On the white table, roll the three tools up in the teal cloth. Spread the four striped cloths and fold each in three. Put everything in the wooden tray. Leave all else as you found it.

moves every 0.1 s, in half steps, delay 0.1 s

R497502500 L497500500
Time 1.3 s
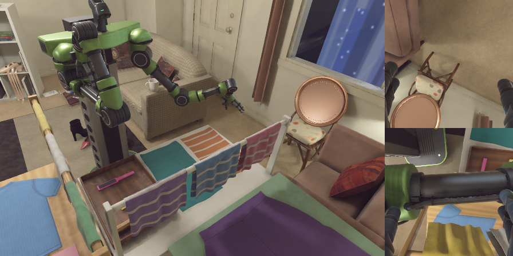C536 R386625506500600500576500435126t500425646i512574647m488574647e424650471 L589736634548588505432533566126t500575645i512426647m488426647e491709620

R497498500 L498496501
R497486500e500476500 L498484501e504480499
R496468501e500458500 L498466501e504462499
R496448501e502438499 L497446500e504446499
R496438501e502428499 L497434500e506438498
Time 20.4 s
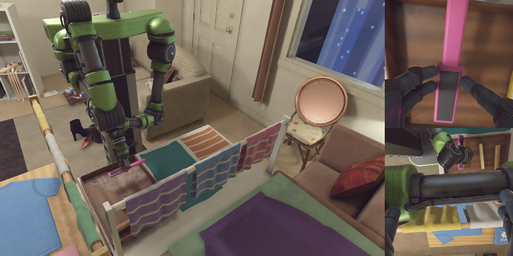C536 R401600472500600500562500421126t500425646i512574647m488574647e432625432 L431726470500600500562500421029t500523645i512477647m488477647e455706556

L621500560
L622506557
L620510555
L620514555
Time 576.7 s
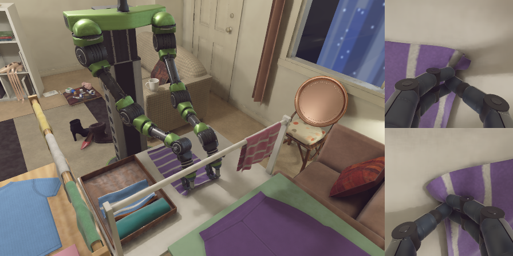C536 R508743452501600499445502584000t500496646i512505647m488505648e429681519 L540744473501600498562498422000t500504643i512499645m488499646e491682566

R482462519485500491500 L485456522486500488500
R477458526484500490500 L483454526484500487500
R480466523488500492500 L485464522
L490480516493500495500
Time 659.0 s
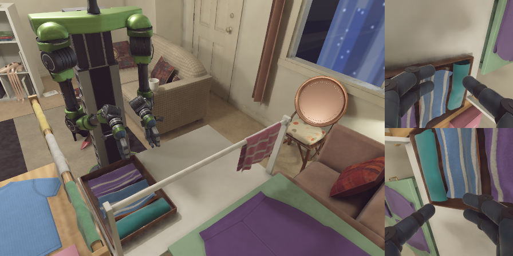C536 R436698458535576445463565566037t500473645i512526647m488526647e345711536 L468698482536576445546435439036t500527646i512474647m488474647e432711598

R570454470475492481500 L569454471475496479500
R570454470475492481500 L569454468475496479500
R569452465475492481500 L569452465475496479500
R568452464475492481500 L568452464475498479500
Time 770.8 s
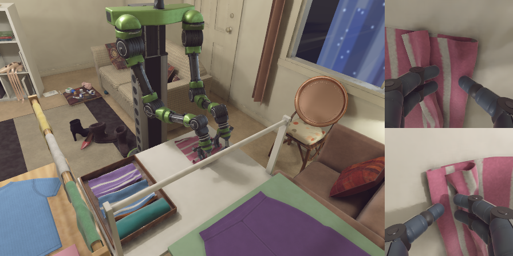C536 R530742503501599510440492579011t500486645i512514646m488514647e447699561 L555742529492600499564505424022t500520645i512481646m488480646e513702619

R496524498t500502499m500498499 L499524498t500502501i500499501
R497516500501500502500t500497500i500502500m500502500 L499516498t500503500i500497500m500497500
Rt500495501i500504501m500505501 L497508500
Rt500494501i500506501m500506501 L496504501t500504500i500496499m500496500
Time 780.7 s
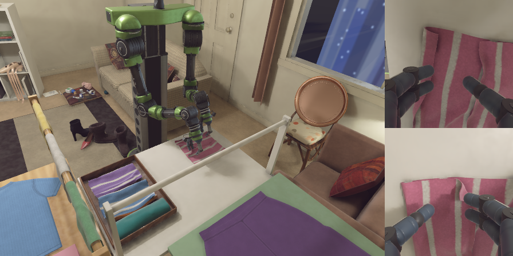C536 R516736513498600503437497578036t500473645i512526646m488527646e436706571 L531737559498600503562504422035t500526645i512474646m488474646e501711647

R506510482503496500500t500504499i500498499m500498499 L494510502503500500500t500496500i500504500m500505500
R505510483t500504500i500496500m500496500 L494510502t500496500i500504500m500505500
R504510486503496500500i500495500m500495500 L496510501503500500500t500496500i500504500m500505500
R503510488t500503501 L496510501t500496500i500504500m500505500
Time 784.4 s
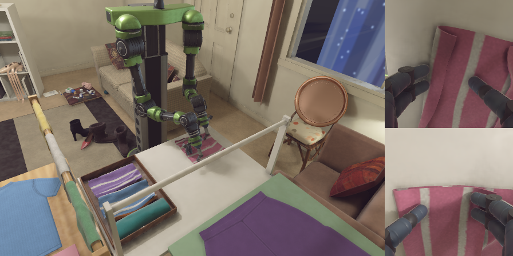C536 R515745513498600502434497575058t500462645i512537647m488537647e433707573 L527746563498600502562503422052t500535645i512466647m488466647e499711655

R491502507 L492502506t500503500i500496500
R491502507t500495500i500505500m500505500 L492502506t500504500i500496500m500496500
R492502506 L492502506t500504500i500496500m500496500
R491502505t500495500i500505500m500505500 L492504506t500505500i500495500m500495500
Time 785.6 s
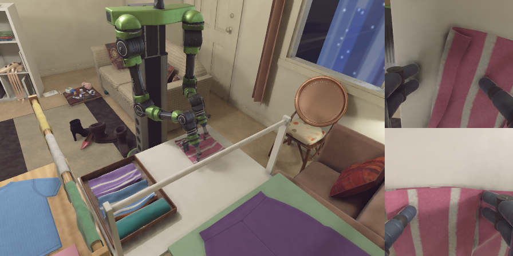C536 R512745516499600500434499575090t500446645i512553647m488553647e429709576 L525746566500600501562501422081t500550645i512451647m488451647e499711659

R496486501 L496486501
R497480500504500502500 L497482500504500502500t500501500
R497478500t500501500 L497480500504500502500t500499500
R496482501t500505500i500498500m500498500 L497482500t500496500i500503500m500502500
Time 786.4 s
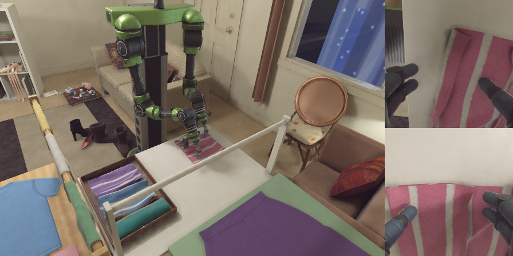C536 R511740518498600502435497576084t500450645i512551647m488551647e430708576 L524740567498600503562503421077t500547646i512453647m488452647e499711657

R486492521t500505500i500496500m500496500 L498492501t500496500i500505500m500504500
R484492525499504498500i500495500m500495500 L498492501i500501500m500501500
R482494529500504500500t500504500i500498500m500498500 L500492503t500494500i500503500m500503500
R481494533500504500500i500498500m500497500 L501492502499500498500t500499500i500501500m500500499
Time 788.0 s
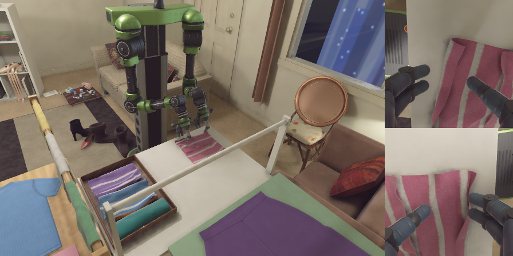C536 R498736546500600500442500581048t500468645i512533647m488532647e409711590 L527736569500600500562500421047t500531645i512468647m488467646e498711659

Rt500503500i500497500m500497500 Lt500494499i500504500m500504500
R494502502t500499500i500499500m500499500 Lt500501500i500501500m500501500
R497502500t500499500 Lm500501500
Li500499500
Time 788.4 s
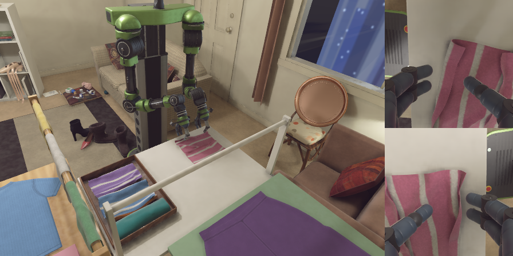C536 R497736548500600500442500582044t500469645i512531647m488530647e408711591 L528736570500600500562500421043t500530645i512470647m488470646e498711660

hold
R496504501t500502500i500498500m500498500 L497504500
R495508504t500505499i500496499m500496499 L497508502
R493514511t500501500i500499500m500499500 L497512505
R492520516t500503500i500497500m500497500 L496518508501500502500
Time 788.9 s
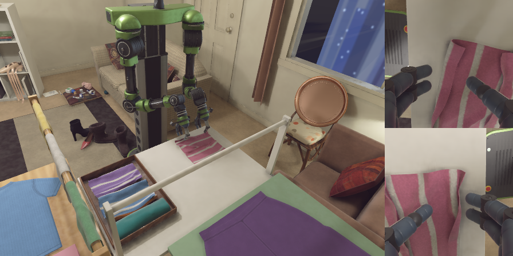C536 R497737548500600500442500582040t500472645i512528646m488528646e407711591 L528737570500600500562500421045t500532645i512470647m488470646e498711660

R491524520503500500500t500502501 L496522508
R491526520t500501500i500499500m500499500 L496524508
R492524516504500502500t500505499i500496499m500496499 L498524507503500500500
R495524509t500501500i500500501m500501500 L498522504
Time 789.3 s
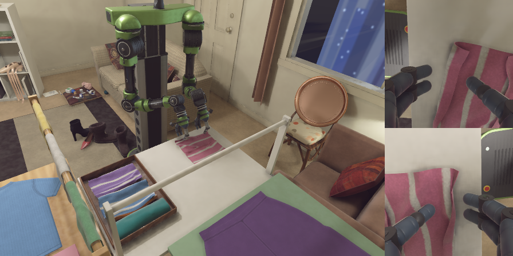C536 R496740552500600501442499582037t500473645i512527646m488526646e405711592 L527740571500600500562500421045t500532645i512470647m488470646e498711662

R495522504t500503500i500498500m500498500 L498520501
R497522500t500501501i500498501m500498501 L497520500
R496520498t500501500i500498500m500499500 L497518500
R496520498t500505499i500495499m500496499 L497518500
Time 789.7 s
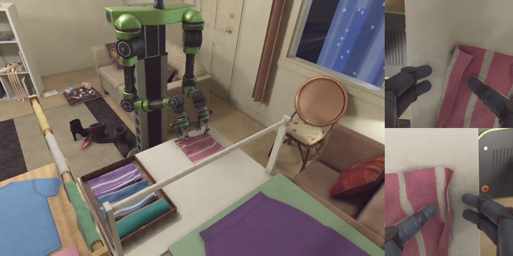C536 R496743553499600502442498582031t500476645i512525647m488524646e404711592 L528743572500600501562501421045t500532645i512470647m488470646e498711663

R496518498t500501500i500499500m500499500 L497516500
R496514498t500504499i500497499m500497500 L497512500
R496510498t500498501i500500501m500500501 L497510500
hold
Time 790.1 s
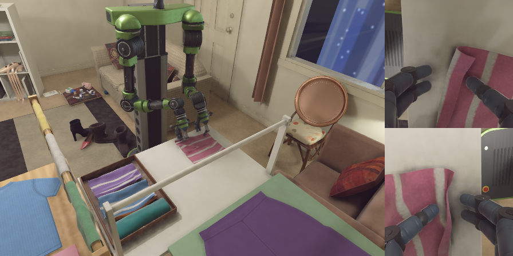C536 R496745553499600502442498582026t500479645i512522646m488522646e403711593 L528745572500600501562501421045t500532645i512470647m488470646e498711664

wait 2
Rt500499500
hold
Rt500505500i500495500m500495500 Lt500496500i500504500m500504500
Ri500494500 Li500505500m500505500
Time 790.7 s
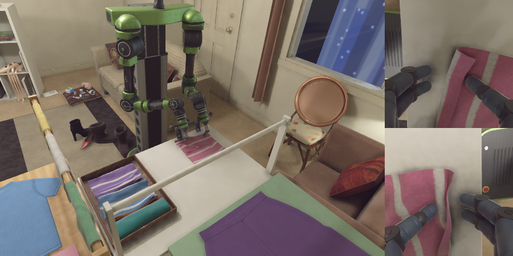C536 R496746553499600502442498582027t500477646i512521647m488522647e403711593 L528746572500600501562501421043t500531645i512470647m488470646e498711664

Rt500505500i500494500m500495500 Lt500495500i500505500
Rt500505500i500494500m500495500 Lt500495500i500505500m500505500
Rt500505500i500494500m500495500 Lt500496500i500505500m500504500
R499504498t500505500i500494500m500495500 Lt500496500i500505500m500504500
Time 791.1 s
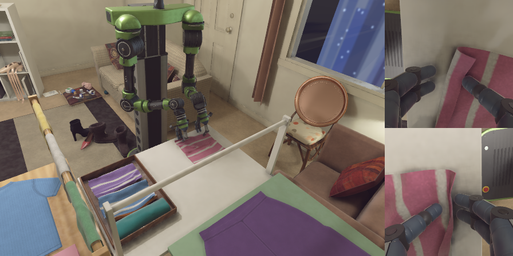C536 R496746553499600502442498582015t500483646i512515647m488516647e403711593 L528746572500600501562501421033t500525645i512476646m488476646e498711664

Rt500506500i500493500m500494500 Lt500496500i500505500m500504500
Rt500505500i500493500m500494500 Lt500496500i500505500m500504500
Rt500506500i500493499m500494500 Lt500496500i500505500m500504500
R496502498t500506500i500493499m500494500 Lt500496500i500505500m500504500
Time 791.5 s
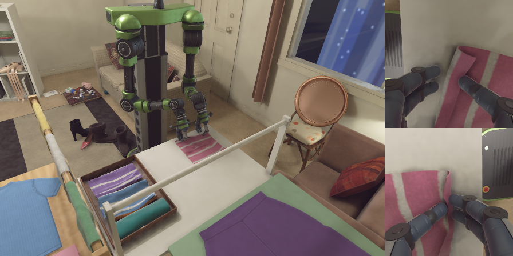C536 R496746553499600502442498582000t500491646i512506647m488509647e403711593 L528746572500600501562501421021t500520645i512483647m488481646e498711664

Rt500506500i500494500m500494500 Lt500496500i500505500m500504500
Rt500507499i500495499m500493499 Lt500496500i500505500m500504500
Rt500504498i500496498m500496498 Lt500496500i500505500m500504500
Rt500508496i500493497m500493497 Lt500496500i500505500m500504500
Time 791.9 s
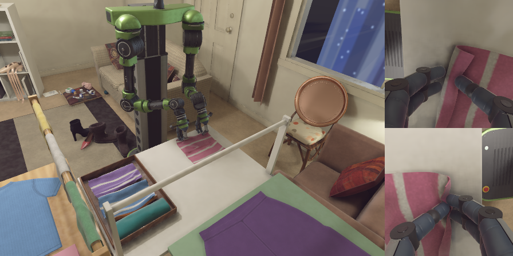C536 R496746553499600502442498582000t500492647i512505648m488507648e403711593 L528746572500600501562501421013t500516645i512488647m488485646e498711664

Rt500511495i500490496m500490496 Lt500496500i500505500m500504500
Rt500512495i500489496m500490496 Lt500496500i500505500m500504500
Lt500496500i500505500m500504500
Lt500496500i500505500m500505500
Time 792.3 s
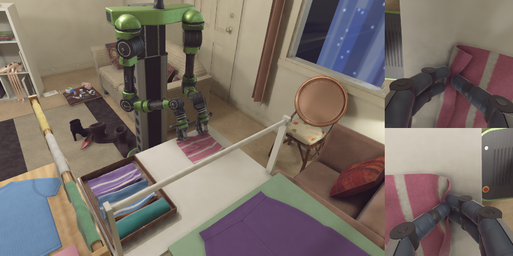C536 R496746553499600502442498582000t500493646i512504648m488505648e403711593 L528746572500600501562501421001t500511645i512494647m488490646e498711664

Lt500496500i500505500m500505500
Lt500495500i500505500m500505500
Lt500495500m500505500
Lt500494500m500506500
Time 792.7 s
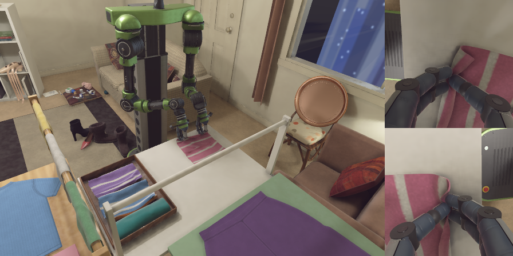C536 R496746553499600502442498582000t500493646i512504648m488505648e403711593 L528745572500600501562501421000t500509646i512496648m488494647e498711664

Lt500496498i500505498m500502499
Lt500492497i500507497m500505498
Lt500489494i500510495m500508496
Lt500488494i500511495
hold
R498504497
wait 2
L497500500501500502500t500490496i500509496m500507497
L497498500t500494497i500504497m500503498
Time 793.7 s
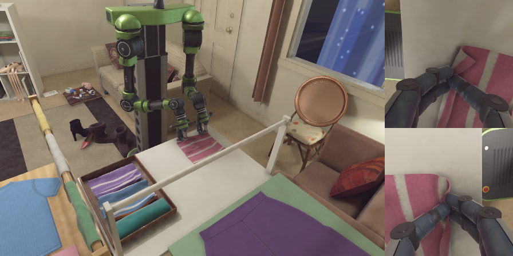C536 R496746553499600502442498582000t500493646i512504648m488505648e403711592 L528745572500600501562501421000t500507646i512496648m488495647e498711664

L497494500504500502500t500503499i500494498m500495499
L496490498505500503500t500501499i500496498m500498499
L496488498505500503500t500510500i500489499m500490500
L498486497507500505500t500505500i500495500m500495500
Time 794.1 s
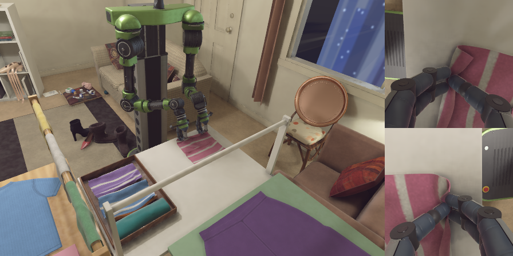C536 R496746553499600502442498582000t500493646i512504648m488505648e403711592 L528744572498600503562503421000t500509645i512493646m488493646e498711662

L499488498508500507500t500509500i500491501m500491500
L503486498511500507500t500503500i500496501m500496500
L505486496511500507500t500507500i500493500m500493500
L509486495512500508500t500504500i500496500m500496500
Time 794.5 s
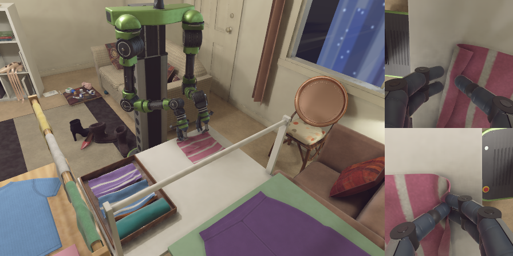C536 R496746553499600502442498582000t500493646i512504648m488505648e403711593 L528742572495600506562508422015t500517646i512485647m488485646e498711659

L511490494512500508500t500506500i500493500m500493500
L515492493513500510500t500503500i500496500m500496500
L519496492517500512500t500505500i500495500m500495500
L525496493520500515500i500496500m500496500
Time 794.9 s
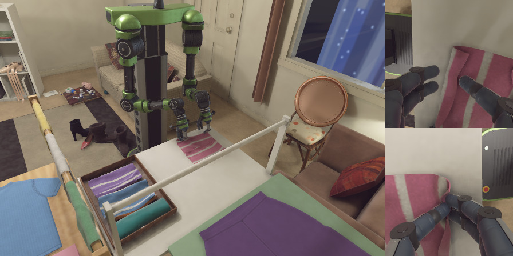C536 R496746553499600502442498582000t500493646i512504648m488505648e403711593 L530740571490599513561517423028t500523646i512478647m488478646e500711651

L525498493518500514500t500503500
L522500495517500512500i500498500
Lm500499500
L505500496
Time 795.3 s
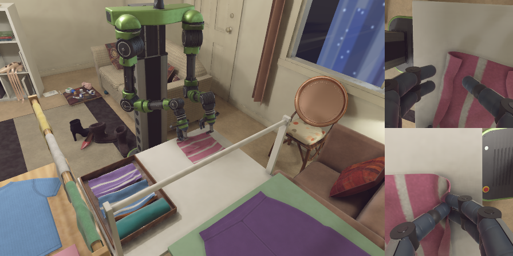C536 R496746553499600502442498582000t500493646i512504648m488505648e403711593 L534739570482596523559529425035t500527646i512474647m488475646e503710644

hold
L499500498
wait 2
L499506498504500502500
L500512500505500503500
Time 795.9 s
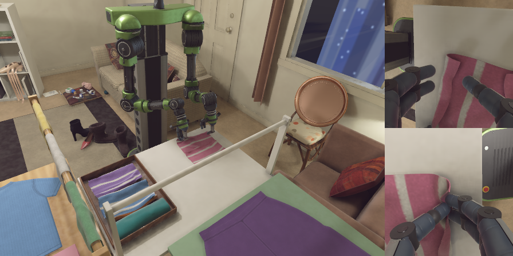C536 R496746553499600502442498582000t500493646i512504648m488505648e403711593 L535739570482595524559531425035t500527646i512474647m488474646e503710643

L501520502511500507500
L502524503513500510500
L500520503513500510500
L500516503512500508500
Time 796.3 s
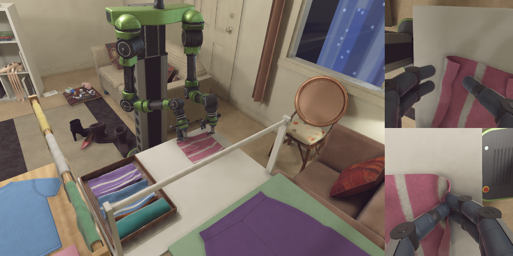C536 R496746553499600502442498582000t500493646i512504648m488505648e403711593 L535742571478593530558537427035t500527646i512474647m488474646e505710641

L495508504508500507500
L494504505505500503500
L490504510504500502500
L489502512
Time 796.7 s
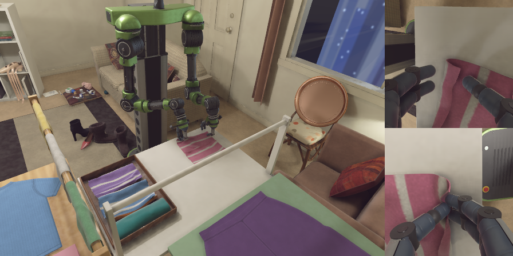C536 R496746553499600502442498582000t500493646i512504648m488505648e403711593 L535743572475591533556542429035t500527646i512474647m488474646e505709640

L487502513
L487502513501500502500
L489502512
L489502512
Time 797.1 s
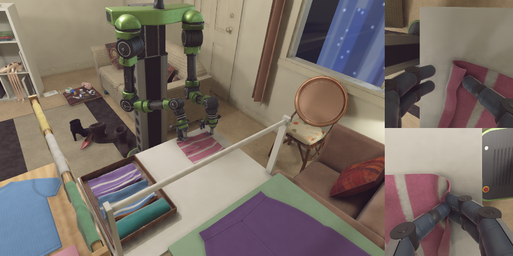C536 R496746553499600502442498582000t500493646i512504648m488505648e403711593 L533743574474590534556543429035t500527646i512474647m488474646e504710642

L489502512
L489502512
L489502512
L489500509
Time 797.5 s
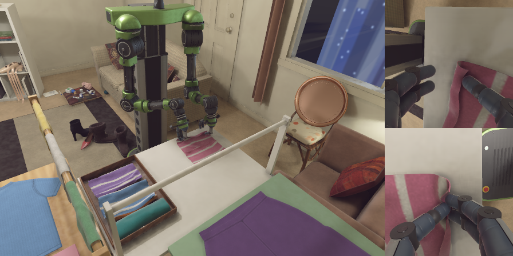C536 R496746553499600502442498582000t500493646i512504648m488505648e403711593 L532743576474590534556543429035t500527646i512474647m488474646e504710644

L491500507
L492500506
L494502505
hold
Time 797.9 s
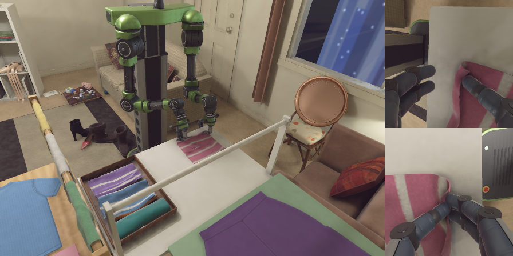C536 R496746553499600502442498582000t500493646i512504648m488505648e403711593 L530743577474590534556543429035t500527646i512474647m488474646e503710645

hold
hold
hold
hold
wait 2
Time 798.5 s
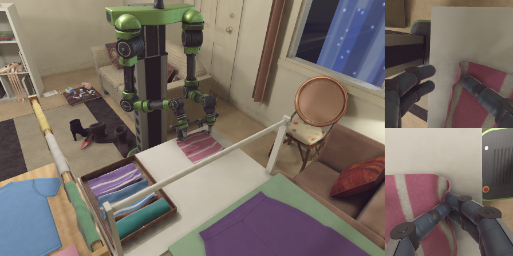C536 R496746553499600502442498582000t500493646i512504648m488505648e403711593 L530743577474590535556543429035t500527646i512474647m488474646e503710645

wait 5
L497500500
L496498501
L491494502
L488492504499500498500
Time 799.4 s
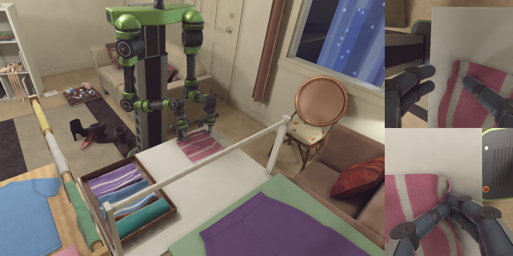C536 R496746553499600502442498582000t500493646i512504648m488505648e403711593 L530743578474590535556543429035t500527646i512474647m488474646e503710645

L487492506
L487494506498500497500
L485496507
L485498507498500497500
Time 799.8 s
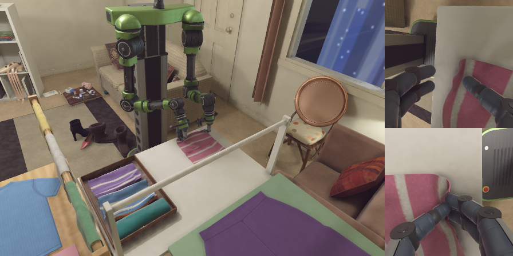C536 R496746553499600502442498582000t500493646i512504648m488505648e403711593 L528741579475591533556542429035t500527646i512474647m488474646e502711647

L483500508498500497500
L483500511496500498500
L486500508496500498500
L488500504496500498500
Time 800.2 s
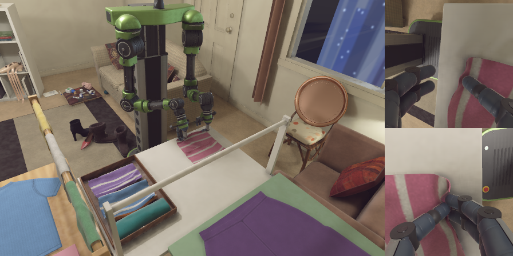C536 R496746553499600502442498582000t500493646i512504648m488505648e403711593 L526741580476592531557540428035t500527646i512474647m488474646e501711650

L491504502496500495500
L493508501496500495500i500501500m500501500
L496510498495500497500
L496512495495500497500
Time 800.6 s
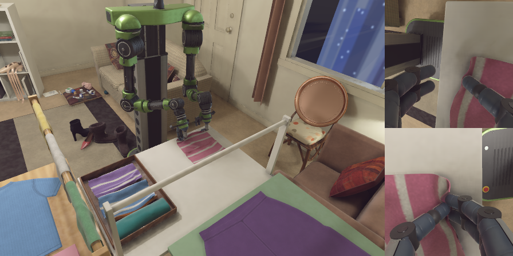C536 R496746553499600502442498582000t500493646i512504648m488505648e403711593 L525742580478593529558537427035t500527646i512475647m488475646e500711652

L498514497
L498512497498500497500
L498510497
L499506498499500498500
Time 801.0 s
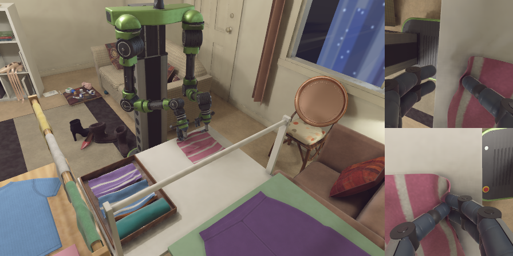C536 R496746553499600502442498582000t500493646i512504648m488505648e403711593 L525743580479594528558534426035t500527646i512475647m488475646e500711653

hold
L497502500
hold
hold
hold
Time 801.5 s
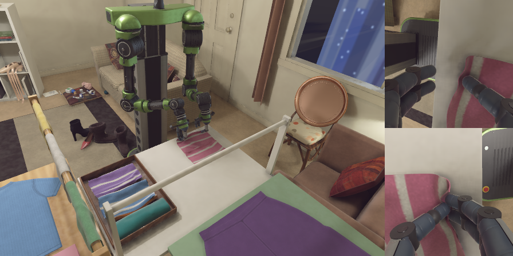C536 R496746553499600502442498582000t500493646i512504648m488505648e403711593 L525744580480594527558534426035t500527646i512475647m488475646e500711654

L499502498496500498500t500499500
L498502497492500493500i500501500
L498504497486500488500m500501500
L495504497480500485500m500499500
L495506497476500483500t500496499i500503500m500502500
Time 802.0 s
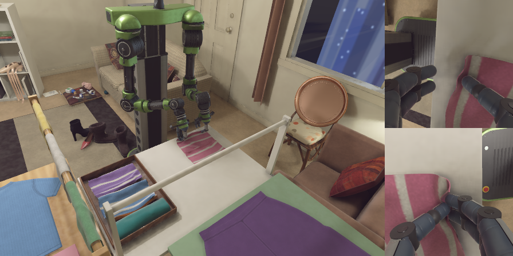C536 R496746553499600502442498582000t500493646i512504648m488505648e403711593 L525744579484596521560526424033t500526646i512476647m488475646e499711657

L496508495475500481500t500497500m500503500
L498510497475500481500t500497500m500502500
L498510497478500482500t500495499i500504499m500504499
L498508497480500485500t500499500i500501500m500501500
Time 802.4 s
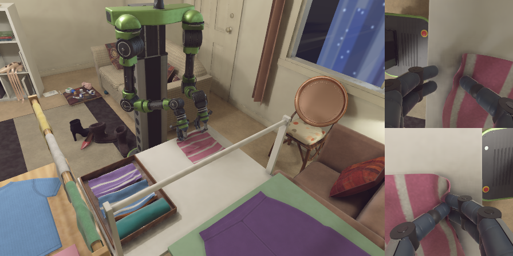C536 R496746553499600502442498582000t500493646i512503648m488505648e403711593 L526745579494600508562510422026t500522645i512479646m488478646e497711666

L498506494486500488500t500497499i500503499m500503499
Lt500498501i500502501m500502501
L499502493t500499500i500501500m500500501
L501502494t500496499i500503499m500503500
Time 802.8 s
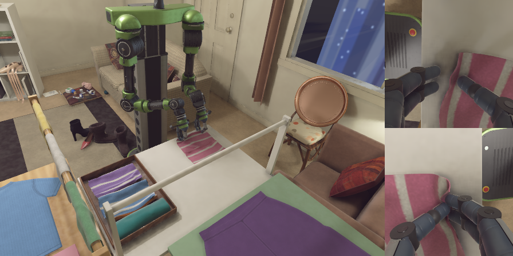C536 R496746553499600502442498582000t500493646i512503648m488505648e403711593 L526745578499600501562502422022t500519645i512481647m488480647e497710670

L501502494t500496500i500505500m500505500
L501502494
L501502494t500497501m500504500
L501502494t500501500i500500501m500501500
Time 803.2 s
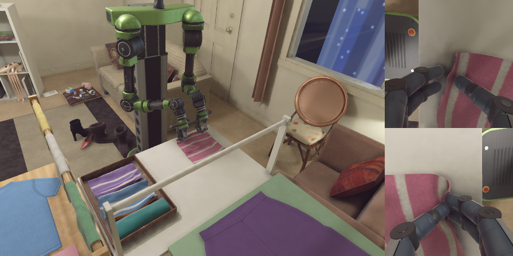C536 R496746553499600502442498582000t500493646i512503648m488505648e403711593 L527745577499600501562502422013t500515645i512485647m488485647e497710669

L501502494t500497499i500503499m500503499
L501502494t500497500i500504500m500503500
Lt500498500i500502499m500501500
Lt500496499i500504499m500503499
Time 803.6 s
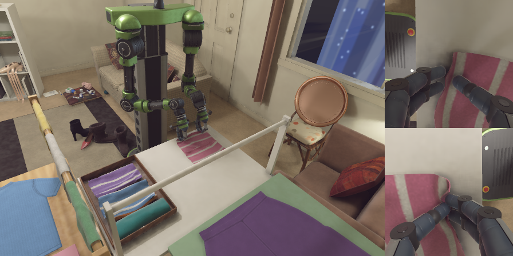C536 R496746553499600502442498582000t500493646i512503648m488505648e403711593 L527745576499600501562502422008t500513645i512488646m488487646e497710668

Lt500499500i500501500m500501500
Lt500497499i500503499m500502499
Lt500501500i500499500m500499500
Lt500498499i500502499m500502499
Lt500501501i500499501m500499501
Lt500499501i500501501m500501501
Lt500498501i500503501m500503501
Lt500496500i500504500m500504500
Lt500496500i500505500m500505500
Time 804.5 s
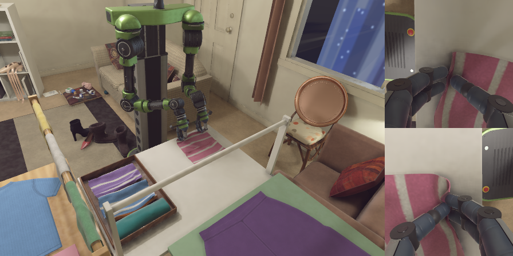C536 R496746553499600502442498582000t500493646i512503648m488505648e403711593 L527745576499600501562502422002t500509645i512492647m488490647e497710668

Lt500496500i500505500m500505500
Lt500495500i500505500m500505500
Lt500494500i500506500m500506500
Lt500498499i500506499m500507499
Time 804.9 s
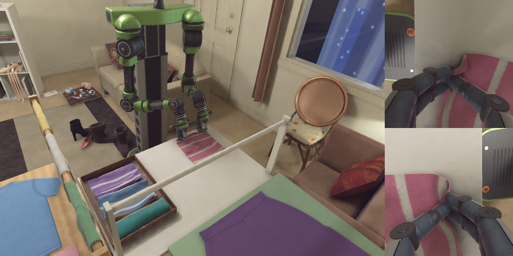C536 R496746553499600502442498582000t500493646i512503648m488505648e403711593 L527745576499600501562502422000t500508647i512494648m488493648e497710668

Lt500495498i500506498m500505498
Lt500490496i500509496m500507497
Lt500486494i500510495m500509496
hold
R498498497 L498498497
R498492497501502502500 L498492497501500502500
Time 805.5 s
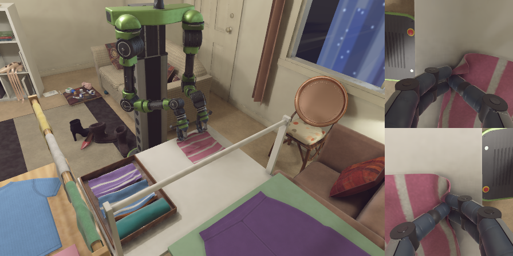C536 R496746553499600502442498582000t500493646i512503648m488505648e403711593 L527745576499600501562501422000t500507647i512495648m488495648e497710668

R501482494502502503500 L499482496502500503500
R504474492505502503500 L501476494505500503500
R506468488507502505500 L504470489508500504500
R509462483509502505500 L506464482511500507500
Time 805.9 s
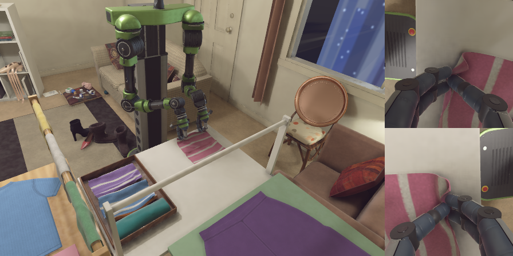C536 R496742552497600503443496582000t500493646i512503648m488505647e407711591 L528742576498600503562503422000t500507647i512495648m488495648e497711665

R513458474512502508500 L512458473513500510500
R516458469513500510500 L515458470514500512500
R513470474512500508500 L511470478512502508500
hold
